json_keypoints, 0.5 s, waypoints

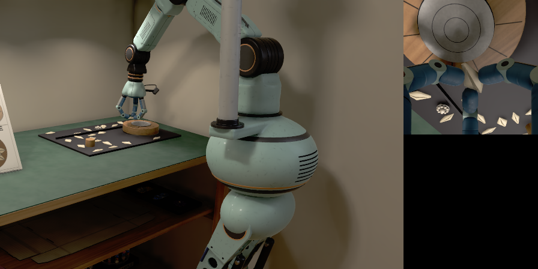R 566 -49 65, 1 4 -100, -58 82 3, 18, tips 0 -16 132, 16 8 132, -15 8 133. Base. Camera -804 1252 518, 60 -76 -25, -77 -63 9
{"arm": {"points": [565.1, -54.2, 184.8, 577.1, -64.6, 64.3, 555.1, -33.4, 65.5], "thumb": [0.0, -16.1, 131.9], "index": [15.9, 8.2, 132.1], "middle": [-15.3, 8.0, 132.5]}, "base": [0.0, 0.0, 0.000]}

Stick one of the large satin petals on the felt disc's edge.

{"arm": {"points": [566.0, -55.7, 165.3, 573.4, -60.3, 45.1, 560.6, -40.7, 45.8], "thumb": [0.0, -14.8, 131.2], "index": [9.9, 6.2, 130.1], "middle": [-9.3, 7.0, 129.5]}, "base": [-0.2, 0.0, 0.000]}
